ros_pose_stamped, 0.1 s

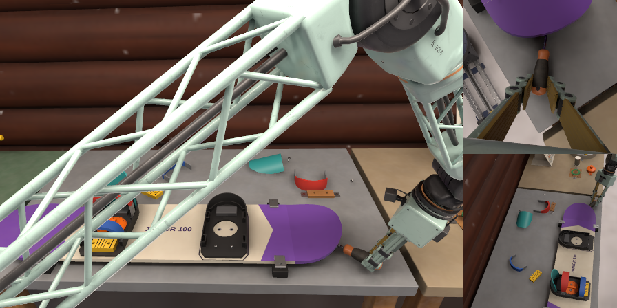R 515 -698 37, 21 25 -94, 78 -63 1, 32. Camera -93 -367 717, 86 5 -51, 4 -100 -3
pose: {position: {x: 0.5151, y: -0.6982, z: 0.0373}, orientation: {x: -0.889, y: -0.425, z: -0.154, w: 0.070}}
gripper: {position: 0.0319}

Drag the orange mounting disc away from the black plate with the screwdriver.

pose: {position: {x: 0.5290, y: -0.6737, z: 0.0363}, orientation: {x: -0.888, y: -0.428, z: -0.149, w: 0.072}}
gripper: {position: 0.0172}
